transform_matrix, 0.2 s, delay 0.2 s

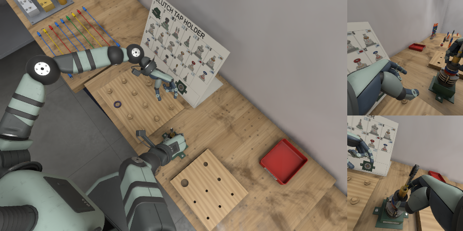R 468 -107 137, 26 41 -88, 84 -54 0, 16, tips 11 19 104, 13 60 105, 6 37 54, -8 34 48. L 582 14 137, -48 -52 -70, -73 68 0, 31, tips 13 -9 104, 13 -70 105, 6 -36 62, -8 -34 56. Base. Camera 325 -253 847, 28 26 -93, 63 -77 -3
right matrix: 0.476 0.842 0.256 0.468 0.737 -0.540 0.406 -0.107 0.480 -0.004 -0.878 0.137; gripper: 0.016; thumb: 0.011 0.019 0.104; index: 0.013 0.060 0.105; middle: 0.006 0.037 0.054; ring: -0.008 0.034 0.048
left matrix: -0.476 -0.734 -0.483 0.582 -0.514 0.679 -0.525 0.014 0.714 -0.002 -0.701 0.137; gripper: 0.031; thumb: 0.013 -0.009 0.104; index: 0.013 -0.070 0.105; middle: 0.006 -0.036 0.062; ring: -0.008 -0.034 0.056
base: 0.000 0.000 0.000

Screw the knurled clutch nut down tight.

right matrix: 0.868 0.197 0.457 0.468 0.171 -0.980 0.096 -0.105 0.467 -0.005 -0.884 0.135; gripper: 0.002; thumb: 0.016 0.039 0.098; index: 0.016 0.040 0.099; middle: 0.006 0.038 0.053; ring: -0.009 0.036 0.047
left matrix: -0.477 -0.735 -0.483 0.582 -0.513 0.678 -0.526 0.015 0.714 -0.003 -0.700 0.137
